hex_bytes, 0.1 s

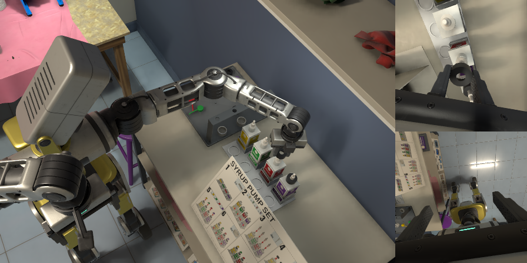R -191 716 233, 0 100 0, -79 0 -62, 110. L 341 1093 611, 0 100 0, 100 0 -1, 36. Base. Camera 1302, 3 84 54, 100 -4 0

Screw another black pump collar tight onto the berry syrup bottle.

800800800800800800000806804866800800800FF0800800800
